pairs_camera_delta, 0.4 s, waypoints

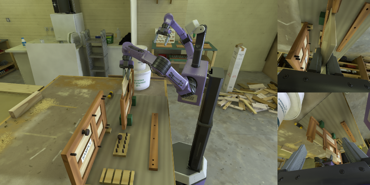R 182 -427 1413, -33 93 14, 82 36 -44, 94. L -89 -100 1158, -5 100 2, 99 6 -9, 17. Base. Camera 866, 0 -86 -51

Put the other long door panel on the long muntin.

R: position x=+0 y=+0 z=+0 grip=+1 | L: position x=+0 y=+8 z=+5 rotation rx=-0.1 ry=+0.0 rz=+0.0 grip=-17 | base forward=+0 left=+0 turn_left=+0.0
